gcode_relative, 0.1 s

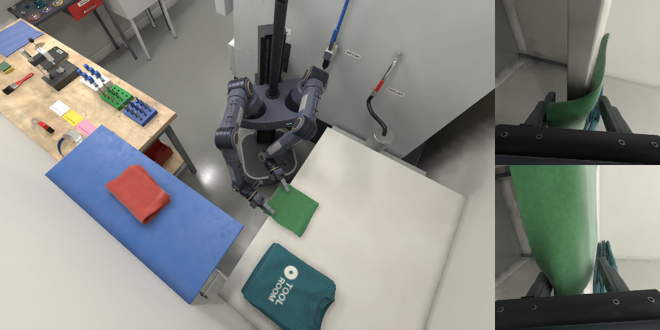R 662 -136 853, 74 64 -22, 16 16 97, 61. L 556 -35 852, 93 31 -20, 16 16 97, 65. Base. Camera 923 -259 2055, -42 3 -91, 14 99 -3

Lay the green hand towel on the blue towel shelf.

T1 G91 G1 X-2.4 Y-2.0 Z2.5 A0.0 B0.0 C-0.3 S56.1
T2 G91 G1 X-2.9 Y-1.3 Z2.3 A0.0 B0.0 C0.0 S56.8
